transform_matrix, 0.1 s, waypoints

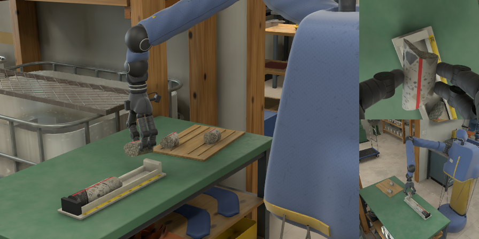R 803 -61 984, -1 -1 -100, -96 29 0, 41, tips 0 -32 176, 15 32 178, -15 32 178. Base. Camera -567 1261 1644, 64 -71 -29, -75 -66 -3
matrix: -0.288 -0.958 -0.006 0.803 -0.958 0.288 -0.006 -0.061 0.007 0.004 -1.000 0.984; gripper: 0.041; thumb: 0.000 -0.032 0.176; index: 0.015 0.032 0.178; middle: -0.015 0.032 0.178
base: 0.000 0.000 0.000

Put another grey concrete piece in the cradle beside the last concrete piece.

matrix: 0.031 -1.000 -0.004 0.797 -1.000 -0.031 -0.004 0.010 0.004 0.004 -1.000 0.979; gripper: 0.027; thumb: 0.000 -0.009 0.168; index: 0.015 0.014 0.172; middle: -0.015 0.013 0.173
base: 0.000 0.001 0.000
